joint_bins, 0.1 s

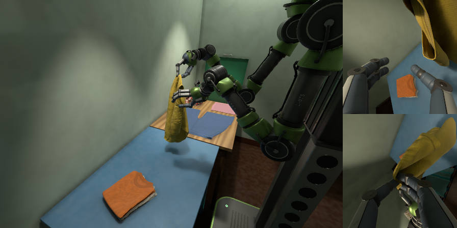R joints -4 15 122 53 -70 164, 579 -16 532, 25 66 -71, -62 -45 -64, 0, tips 0 -8 146, 12 1 146, -12 4 148. L joints -15 -6 137 11 -100 46, 524 125 431, 87 7 -49, -36 -57 -73, 46, tips 0 32 145, 12 -31 147, -12 -31 147. Torso joints 809. Base. Camera 246 808 742, 37 -81 -46, -90 -43 2

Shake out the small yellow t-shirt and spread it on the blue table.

128 128 128 128 128 128 0 128 128 128 128 128 128 128 128 128 133 129 127 136 126 139 94 128 128 128 128 128 128 128 128 128 128 128 128 128
